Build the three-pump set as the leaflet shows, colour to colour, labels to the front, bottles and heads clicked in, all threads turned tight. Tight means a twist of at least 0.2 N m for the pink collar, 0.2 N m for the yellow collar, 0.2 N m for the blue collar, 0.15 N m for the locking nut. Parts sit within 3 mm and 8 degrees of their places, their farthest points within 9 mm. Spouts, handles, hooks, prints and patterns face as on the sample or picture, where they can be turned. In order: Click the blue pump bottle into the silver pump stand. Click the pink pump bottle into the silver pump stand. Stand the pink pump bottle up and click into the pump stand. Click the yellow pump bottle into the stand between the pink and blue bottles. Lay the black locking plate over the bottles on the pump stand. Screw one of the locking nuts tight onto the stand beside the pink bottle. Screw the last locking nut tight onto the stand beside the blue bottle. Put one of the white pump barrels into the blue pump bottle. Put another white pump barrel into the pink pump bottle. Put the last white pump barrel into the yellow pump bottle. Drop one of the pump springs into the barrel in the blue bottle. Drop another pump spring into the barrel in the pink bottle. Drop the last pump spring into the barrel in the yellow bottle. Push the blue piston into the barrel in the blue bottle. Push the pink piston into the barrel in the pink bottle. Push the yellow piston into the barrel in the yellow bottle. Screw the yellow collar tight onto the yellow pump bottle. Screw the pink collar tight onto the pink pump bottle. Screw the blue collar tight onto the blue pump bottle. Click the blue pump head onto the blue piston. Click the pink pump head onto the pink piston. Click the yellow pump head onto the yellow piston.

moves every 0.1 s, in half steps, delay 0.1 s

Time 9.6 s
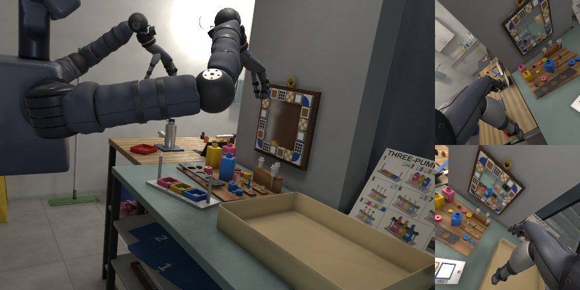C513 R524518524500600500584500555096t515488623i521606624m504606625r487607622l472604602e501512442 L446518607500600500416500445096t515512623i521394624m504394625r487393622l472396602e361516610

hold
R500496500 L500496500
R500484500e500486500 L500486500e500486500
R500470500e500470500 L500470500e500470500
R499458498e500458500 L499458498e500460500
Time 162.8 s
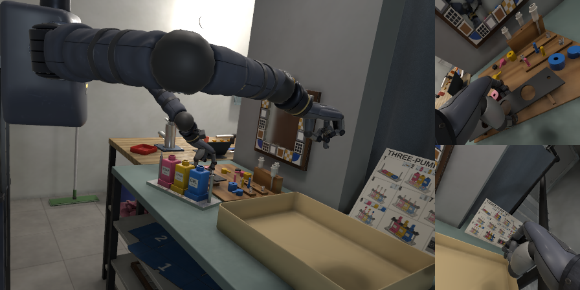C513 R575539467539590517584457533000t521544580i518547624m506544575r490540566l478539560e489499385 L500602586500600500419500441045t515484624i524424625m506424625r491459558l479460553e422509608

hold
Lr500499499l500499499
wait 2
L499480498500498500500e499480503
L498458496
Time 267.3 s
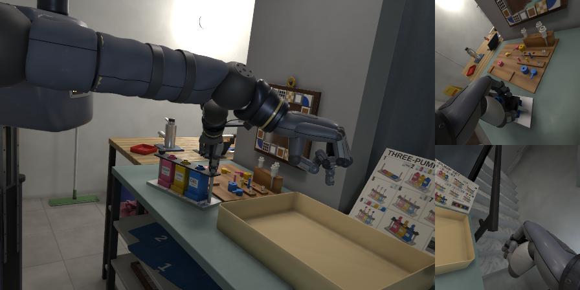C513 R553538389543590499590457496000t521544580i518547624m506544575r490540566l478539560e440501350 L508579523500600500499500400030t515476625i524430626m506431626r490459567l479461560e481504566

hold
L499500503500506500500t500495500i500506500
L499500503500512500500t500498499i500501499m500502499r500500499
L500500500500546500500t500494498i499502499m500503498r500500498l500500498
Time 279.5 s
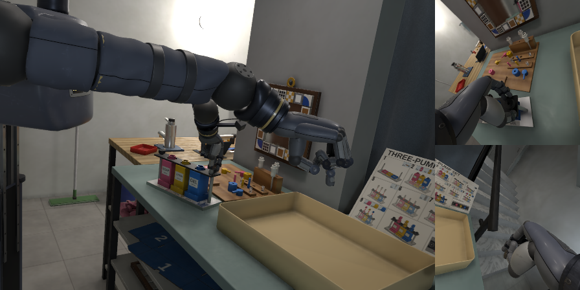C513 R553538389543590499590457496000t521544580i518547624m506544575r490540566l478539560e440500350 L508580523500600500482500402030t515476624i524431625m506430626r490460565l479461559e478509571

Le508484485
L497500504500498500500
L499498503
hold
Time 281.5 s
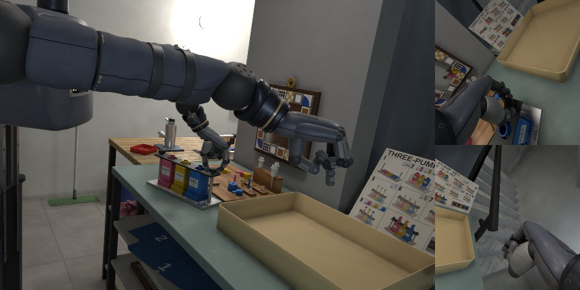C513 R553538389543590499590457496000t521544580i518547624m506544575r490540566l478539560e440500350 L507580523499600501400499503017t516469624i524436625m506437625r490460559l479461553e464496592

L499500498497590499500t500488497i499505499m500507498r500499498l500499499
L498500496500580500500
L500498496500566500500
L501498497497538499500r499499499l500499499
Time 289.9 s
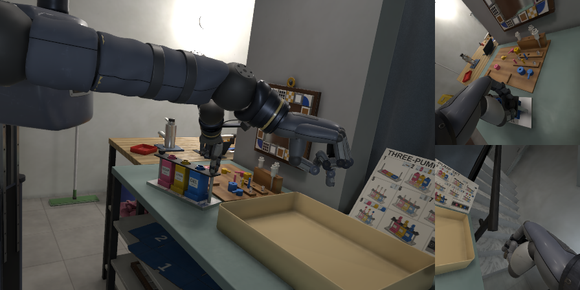C513 R553539389543590499590457495000t521544580i518547624m506544575r490540566l478539560e440500350 L508580523500600500481500402020t515471624i524437625m507436625r490460566l479461560e481500567

L499500503500602500500t500491498m500503499r500500497l501500497
L501498502500602500500t499489497i499507498m500504499r500500497
L501498502500600500500t499488497r500500497l500500498e450478573
L498500501498600501500i499507498m500505498r500500497l500500498e437496583
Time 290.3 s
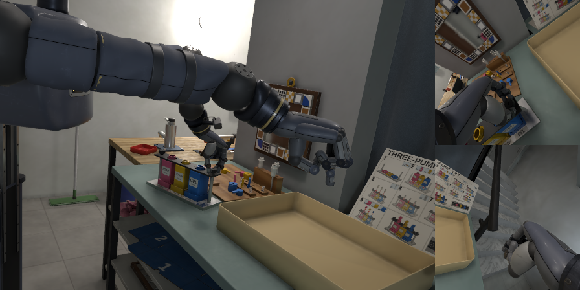C513 R553538389543590499590457496000t521544580i518547624m506544575r490540566l478539560e440500350 L508580523500600501419500441017t516470624i523437625m506437624r490460562l479461556e474496579

L498500501498602501500r500500497l500500498e425516589
L500500500498602501500e422522584
L501500502497600499500r500499498l500499498
L499500503497590499500
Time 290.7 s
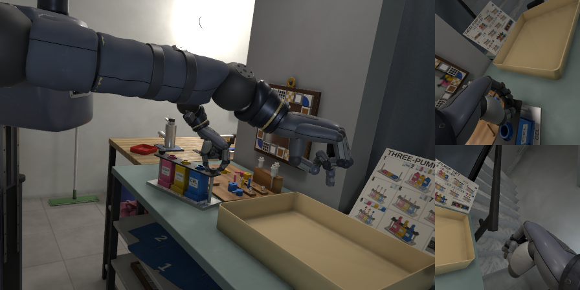C513 R553538389543590499590457496000t521544580i518547624m506544575r490540566l478539560e440500350 L508580523499600501401499513017t516469624i524438625m506437624r491460559l479461554e460497596

L498500501498578501500
L500500500498564501500i499508498r499499499l500499499e501454493
L502498499497534499500t499490497i499507498
L503498501499510498500t499493498i499505499m500504499r499499499l500499499
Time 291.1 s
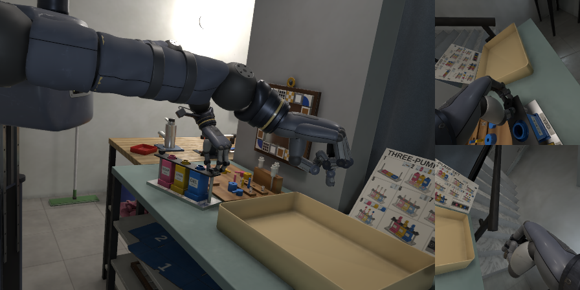C513 R553538389543590499590457495000t521544580i518547624m506544575r490540566l478539560e440500350 L507580523500600501425499566017t515469624i524438625m506436624r490459557l479459552e455491599

Lm500503499r500498499
hold
Lt500495498i500503499m500502499r500499500
L500500500500496500500t500499500i500501500m500501500r500501500
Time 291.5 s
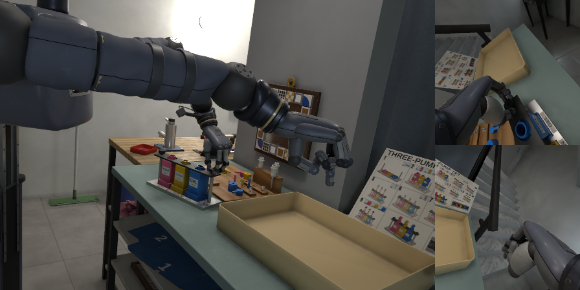C513 R553538389543590499590457496000t521544580i518547624m506544575r490540566l478539560e440500350 L508580523500600500428500570018t515470624i523438625m506437624r490457556l478458551e455490599

L499500498501486502500t500501500i500499500m500499500e492528511
L497500499501456502500t500502500i500497500m500497500r500501500e485566519
L498500501500428500500t500503500i500496500m500496500e493576513
L501500502499408498500t500503500i500496500m500496500
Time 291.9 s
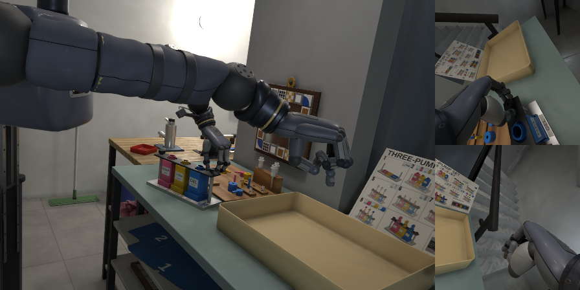C513 R553538389543590499590457496000t521544580i518547624m506544575r490540566l478539560e440500350 L507580523499600501415499552022t515472624i524436625m506434625r490458556l478458551e453497601

L503500501501400497500i500497500
L502500499502398499500i500497500r500500503l500501501
L501500497500398500500t500501500r500501504l501502505e569522430
L501500497500398500500r500501507l500501504e570514423
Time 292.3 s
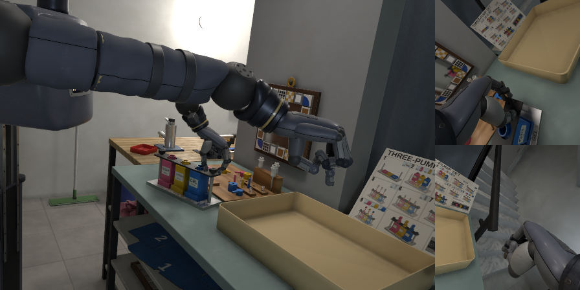C513 R553538389543590499590457496000t521544580i518547624m506544575r490540566l478539560e440500350 L508580523500600500402500481028t515475624i524431625m506431625r490459558l478459552e460507595

L500500500503398501500m500499501l500501503e566512418
L498500501503396501500r500500504l500500502
L497500499501398502500e545512427
L497502499501398502500r500500502l500500502e543476428
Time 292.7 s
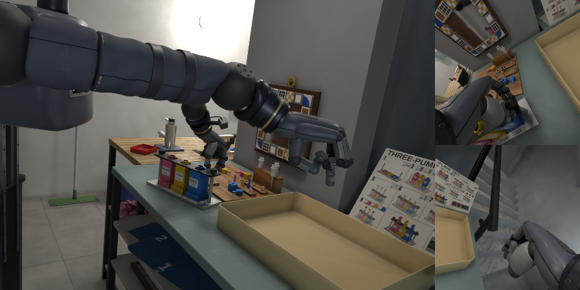C513 R553538389543590499590457496000t521544580i518547624m506544575r490540566l478539560e440500350 L508579523501600500435500424030t514475624i524431625m506430625r490460564l478460556e473511580

L500500500503400501500e540450429
L502498499503432501500l500500502e526456450
L502498499500472500500
Ll501500501
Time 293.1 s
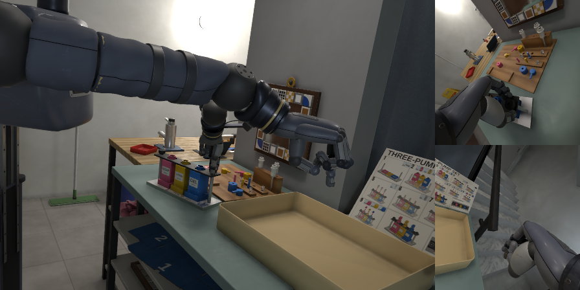C513 R553539389543590499590457496000t521544580i518547624m506544575r490540566l478539560e440500350 L508580523500600501498501400030t514475624i524431625m506430626r490460566l478460558e481505566

hold
L498500501
hold
hold
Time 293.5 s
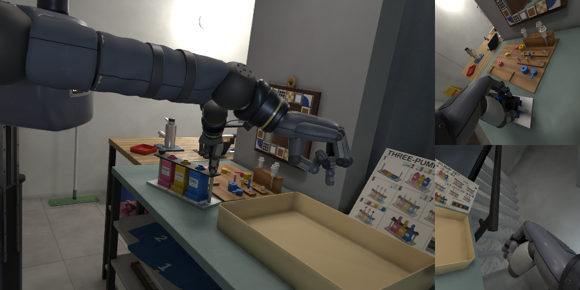C513 R553538389543590499590457496000t521544580i518547624m506544575r490540566l478539560e440500350 L508580523500600500498500400030t514475624i524431625m506430626r490460566l479460559e481504566

hold
hold
L498500501500502500500t501498500i500502500m500503500
L498500501500504500500t501496500i500505500m500506500
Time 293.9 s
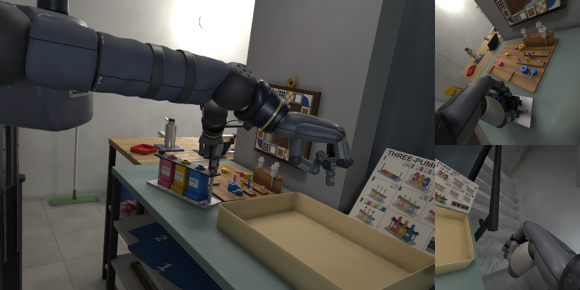C513 R553538389543590499590457496000t521544580i518547624m506544575r490540566l478539560e440500350 L508580523500600500498500400030t514475624i524431625m506430626r490460566l479460559e481504566

L500500500500506500500i500505500
L500500500500512500500t500496500i500505500m500504500
L501500502500544500500t500501500i500501500m500501499
L501500502500580500500t500495499i499503499m500503499r500500499e485472532
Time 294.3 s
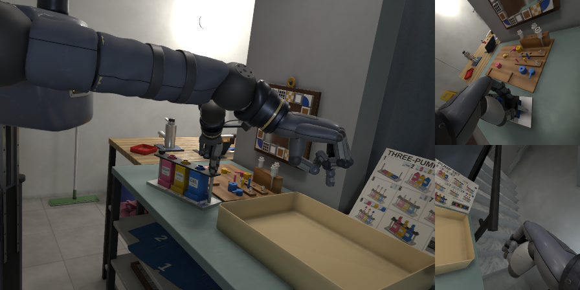C513 R553538389543590499590457496000t521544580i518547624m506544575r490540566l478539560e440500350 L508580523500600500489500401020t515472624i524436626m506436626r490460566l479460559e481504567

L498500501500598500500t501489497i499505498m500505498r500500497l500500497
L498498501500602500500t501487496i499506498m500506497
L498498501500602500500m500506498r500500497e459472564
L500498500500602500500t499488497i499507498m500506498r500500497l501499498
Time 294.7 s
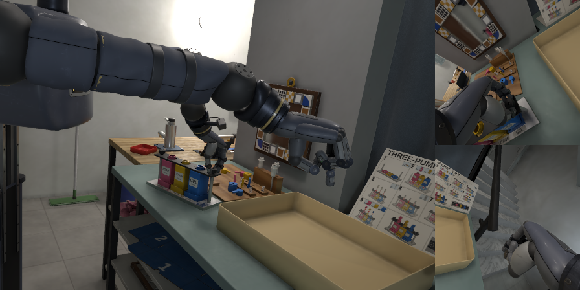C513 R553538389543590499590457496000t521544580i518547624m506544575r490540566l478539560e440500350 L508580523500600500425500433017t517470624i523437625m506438625r490460563l479460556e476499576

L500498500498600501500l501499498
L498498501498600501500r500500497l500499498e427508585
L498500501500602500500e425518580
L498500501500600500500r500499497l500500498
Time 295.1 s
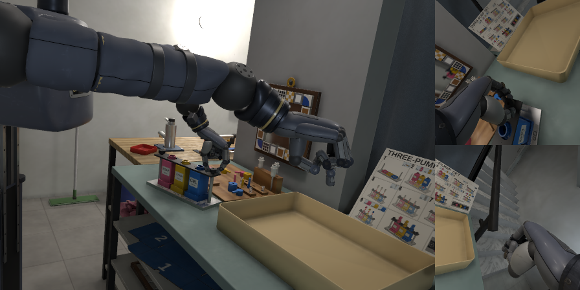C513 R553538389543590499590457496000t521544580i518547624m506544575r490540566l478539560e440500350 L508580523499600500400499493017t516469624i523437625m506438625r490460560l479459554e464496592

L498500501498590501500
L497500499498582501500t499489497l500499498e482456509
L499500498498564501500t499490497i499506498r499499498
L500498500498532501500
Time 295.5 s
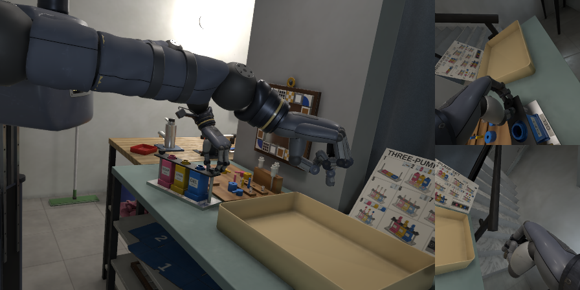C513 R553538389543590499590457495000t521544580i518547624m506544575r490540566l478539560e440500350 L507580523500600501423499563017t515469624i523437625m506437625r490459557l478459552e455493599

hold
L500500500500502500500t501489497m500507497r500498499l500500499
hold
hold
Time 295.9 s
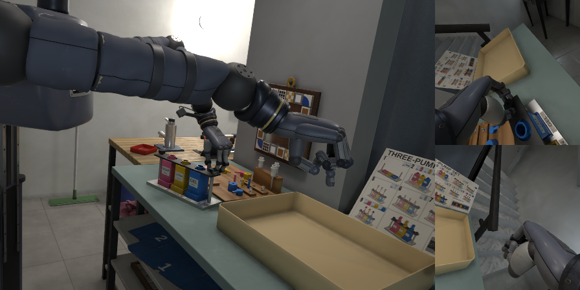C513 R553538389543590499590457496000t521544580i518547624m506544575r490540566l478539560e440500350 L508580523500600501429500570017t515470624i523438625m507437625r490457556l478458551e456489598

L498498501500496500500t500493498i500503499m500504498
L497500499500490500500t500499500i500501500m500501500r500501500e492522511
L497500499500464500500t500501500i500499500m500499500e484558522
L498500501500434500500t500502500i500497500m500498500e489580517
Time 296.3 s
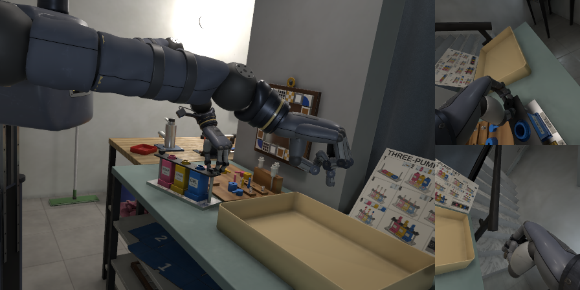C513 R553538389543590499590457496000t521544580i518547624m506544575r490540566l478539560e440500350 L508580523500600501424499565019t514471624i524437625m507437625r490457556l478458551e455491599

L499500503500414500500t501503500i500496500m500497500
L501500502500404500500t501504500i500496500m500497500
L502500499501398497500
L502500499501396497500m500498500r500500501l500500501
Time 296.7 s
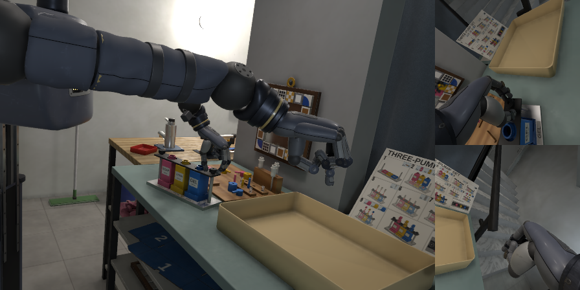C513 R553538389543590499590457496000t521544580i518547624m506544575r490540566l478539560e440500350 L507580523499600500400499506027t515474624i524433625m507432625r490458556l478458551e457504599

L502498499502398499500i500499500r500501502l500501503e569522425
L500500500501398502500r500502506l501503504e567512417
L499498498501396502500t500501500r500501504l501501504
L499500498503396501500i500499500r500502504e547524426
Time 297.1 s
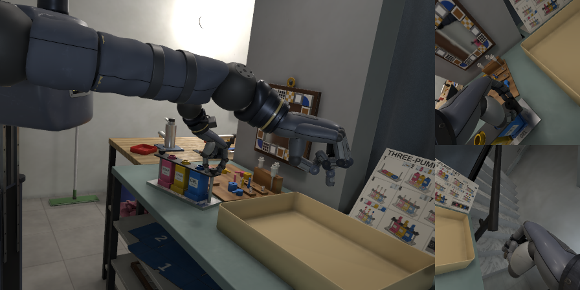C513 R553538389543590499590457496000t521544580i518547624m506544575r490540566l478539560e440500350 L508580523500600499424500435029t515475624i524432625m507431625r490459560l478460554e470509585

L499502498503398501500r500500505l500500502e543494430
L500500500501398502500l500500502e539462432
L500498500500420500500e528454449
L499498498500462500500r500500502l500500502
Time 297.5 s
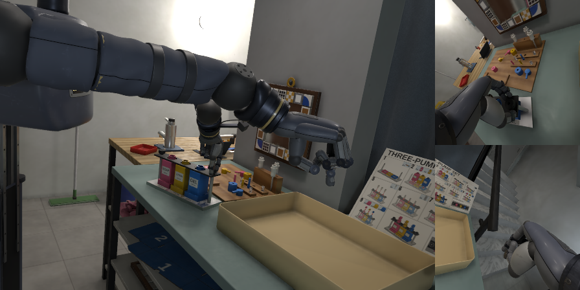C513 R553538389543590499590457496000t521544580i518547624m506544575r490540566l478539560e440500350 L508580523500600500489500401030t515476624i524431625m507431625r490460565l478460557e479508570

L500498500500490500500r500500501
hold
hold
Ll501501501
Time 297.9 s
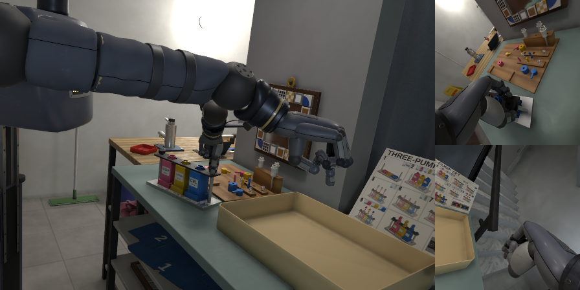C513 R553538389543590499590457496000t521544580i518547624m506544575r490540566l478539560e440500350 L507580523500600500499500400030t515476624i524431625m507431625r490460566l478460559e481505566

Lt500497501i500502501m500504500
L500500500500502500500t500496501i500503501m500505500
L500500500500504500500t500495500i500504500m500505500e503484496
L500500500500506500500t500498500i500502500m500501500e503480494
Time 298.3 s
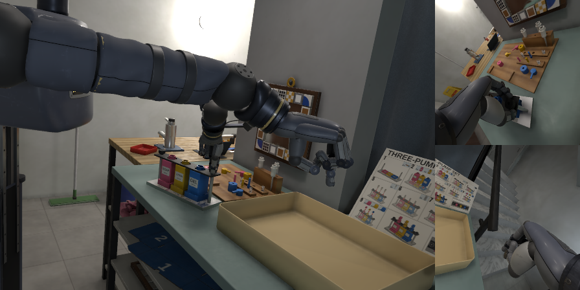C513 R553538389543590499590457496000t521544580i518547624m506544575r490540566l478539560e440500350 L508580523500600500497500400024t515473625i524433626m507435625r490460566l479461559e481505567

L500500500500512500500t500493498i500504499m499503499r500500499l500500499e501480497
L500500500500546500500t501488497i499506499m499505498r500500497l500500498
L501500502500582500500t501485495i499507498m499507497l501500497
L499498503500598500500t501487496r500500497
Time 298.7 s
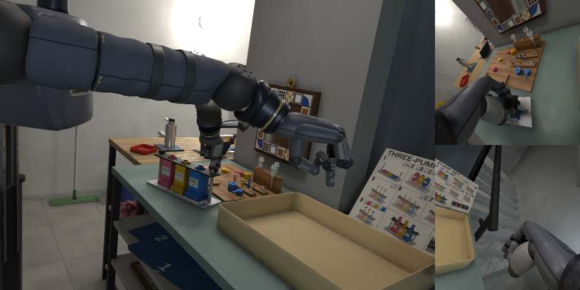C513 R553539389543590499590457495000t521544580i518547624m506544575r490540566l478539560e440500350 L508580523500600500481500402018t515470624i524436625m506437625r490460565l479461558e481501567

L499498503500600500500t501487496r500500497l501499497
L501498502500600500500r500500497
L501500502500602500500t500487496r500500497l500500498e451476571
L500500500498602501500t499487496r500500497l500500498e437494583
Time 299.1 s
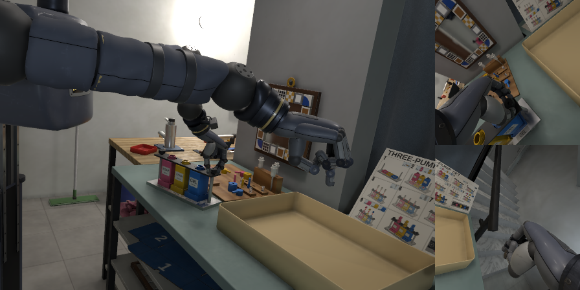C513 R553538389543590499590457496000t521544580i518547624m506544575r490540566l478539560e440500350 L508580523500600501414500448017t516469624i524437625m505438624r490460561l479460555e474497579

L500498500498602501500e427514585
L500498500498602501500e423524581
L501500502499600498500r499499498l500499498
L500500500499590498500
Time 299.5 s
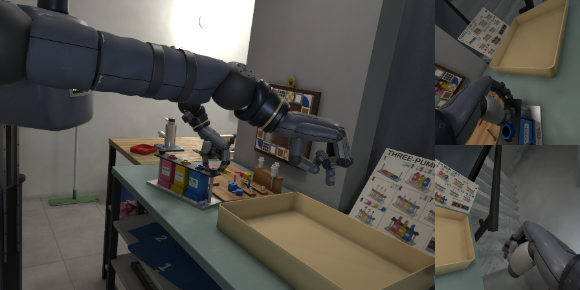C513 R553538389543590499590457496000t521544580i518547624m506544575r490540566l478539560e440500350 L507580523499600501401499513017t515469624i524437625m505437625r491460558l479460553e460498596

L500500500498578501500e484458508
L500500500498564501500i499506498r500499499l500499499
L502498499499536498500
hold
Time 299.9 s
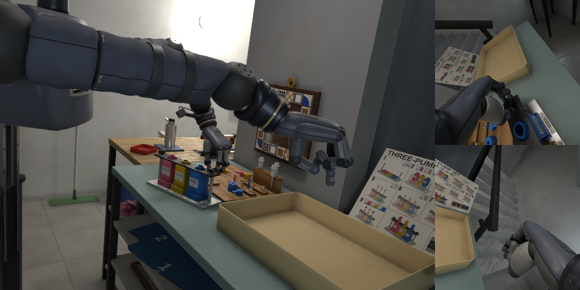C513 R553538389543590499590457495000t521544580i518547624m506544575r490540566l478539560e440500350 L508580523500600500427500568017t515469624i524437625m505437624r490459556l478459551e455491599

L500498500500502500500r500498499
hold
hold
hold
hold
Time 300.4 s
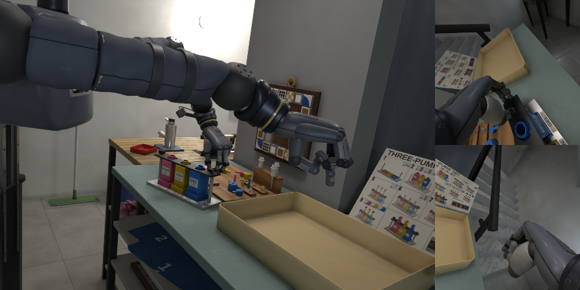C513 R553538389543590499590457496000t521544580i518547624m506544575r490540566l478539560e440500350 L508580523500600500428500570017t515469624i524437625m505437624r490457556l478458551e455490599

hold
L502496499
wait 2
L500498500500498500500t500492498i499504499m500504499
L500498500500490500500t500498500i500501500m500501500e490522512
L499498498500464500500t500501500i500499500m500499500e485556519
L499500498500434500500t500502500i500497500m500497500e489580517
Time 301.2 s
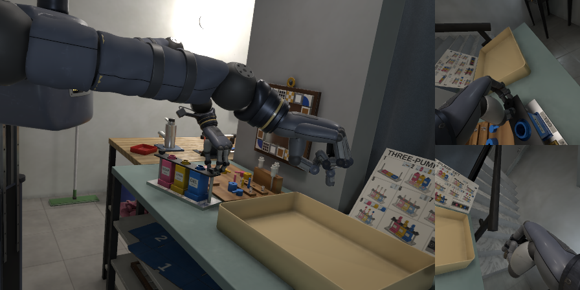C513 R553538389543590499590457496000t521544580i518547624m506544575r490540566l478539560e440500350 L508580523500600500426500568018t515470624i523437625m505437625r490457556l478458551e455491599

L501500502500416500500t501503500i500496500m500496500
L501500502500404500500
L501498497502398499500t500502500m500498500r500501501l500500501
L499500498502398499500t500502500i500499500m500498500r500502504l500501503
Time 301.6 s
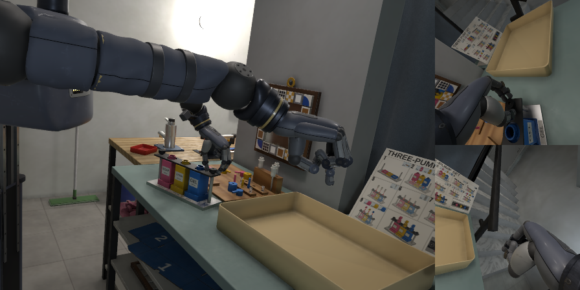C513 R553538389543590499590457496000t521544580i518547624m506544575r490540566l478539560e440500350 L508580523499600500401499516025t515473624i524433625m505433625r490457556l478458551e456504599

L499502498502398499500t500502500i500498500l501503504e568522428
L497502499502396499500m501498500r500501506l500501504e570508418
L497502499503396501500l500501502
L499500498501398502500r500500502l500500502e545526427
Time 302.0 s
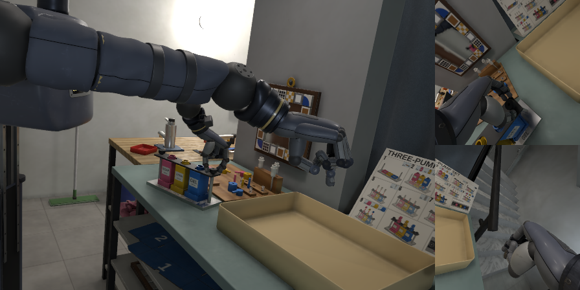C513 R553538389543590499590457496000t521544580i518547624m506544575r490540566l478539560e440500350 L508580523501600499418500443029t515475624i524431625m506431625r490459560l478461555e470509585

L497502499501398502500r500500502e541500431
L498502501501398502500r500500502l501500502e540466429
L500500500503420501500e529460447
Re500504500 L500498500501462502500r500500502l500500502
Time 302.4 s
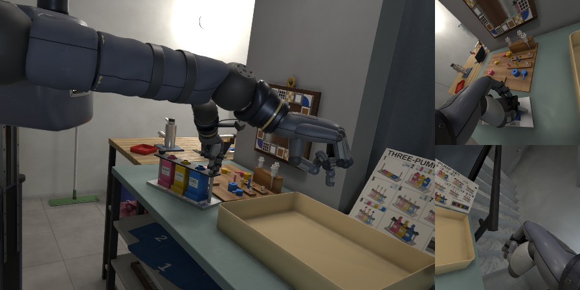C513 R553538389543590499590457495000t521544580i518547624m506544575r490540566l478539560e440500350 L508580523500600500481500402030t515475624i524431625m506430625r490459564l478461557e479509570

L498500501501490502500l500500502e503494494
Lr500501501
hold
hold
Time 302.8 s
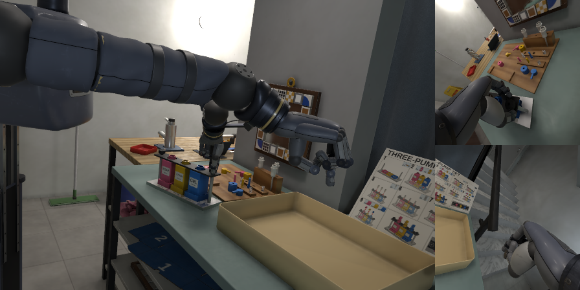C513 R553538389543590499590457496000t521544580i518547624m506544575r490540566l478539560e440500350 L508579523500600500499500400030t515475624i524431625m506430625r490459566l478461559e481506567

hold
hold
L500502500
hold
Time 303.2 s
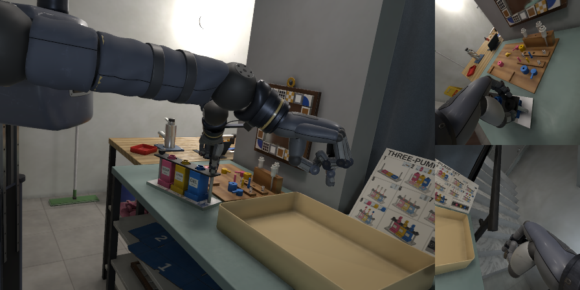C513 R553538389543590499590457496000t521544580i518547624m506544575r490540566l478539560e440500350 L508580523500600501498501400030t515475624i524431625m506430625r490460566l479461559e481506567

hold
hold
L500500500499502498500t500495500i500503500m500504500e500490500
Re500504500 L500498500499504498500e503480496
